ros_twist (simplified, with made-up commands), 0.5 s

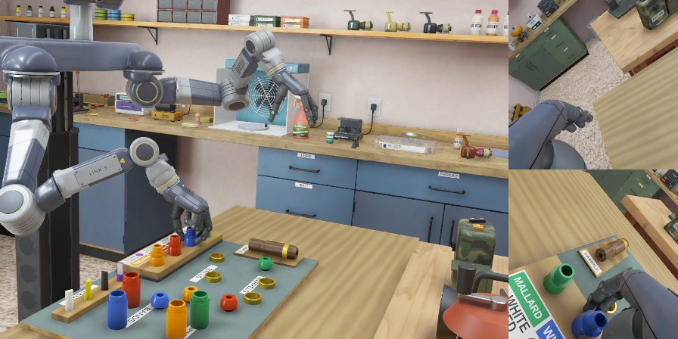R 479 -89 55, 0 0 -100, 87 50 0, 23, tips 14 26 124, 24 65 125, 6 64 126, -10 43 56, -22 42 51. L 559 275 317, -1 0 -100, -99 -17 1, 96, tips 15 12 123, 21 -106 124, 4 -106 125, -13 -107 122, -28 -104 102. Base. Camera 1200 -1142 511, -46 86 -22, 88 48 6

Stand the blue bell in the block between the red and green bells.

right_twist: {linear: {x: -0.001, y: 0.000, z: 0.000}, angular: {x: 0.00, y: 0.00, z: 0.00}}
right_gripper: {position: 0.041}
right_thumb: {thumb_x: -0.002, thumb_y: -0.038, thumb_z: 0.004}
right_index: {index_x: 0.002, index_y: 0.033, index_z: 0.003}
right_middle: {middle_x: -0.001, middle_y: 0.035, middle_z: 0.001}
right_ring: {ring_x: 0.000, ring_y: -0.004, ring_z: 0.006}
right_little: {little_x: 0.001, little_y: -0.004, little_z: 0.006}
left_twist: {linear: {x: 0.000, y: 0.000, z: 0.000}, angular: {x: 0.00, y: 0.00, z: 0.00}}
left_gripper: {position: 0.096}
left_thumb: {thumb_x: 0.000, thumb_y: 0.000, thumb_z: 0.000}
left_index: {index_x: 0.000, index_y: 0.000, index_z: 0.000}
left_middle: {middle_x: 0.000, middle_y: 0.000, middle_z: 0.000}
left_ring: {ring_x: 0.000, ring_y: 0.000, ring_z: 0.000}
left_little: {little_x: 0.000, little_y: 0.000, little_z: 0.000}
cmd_vel: {linear: {x: 0.000, y: 0.000}, angular: {z: 0.000}}
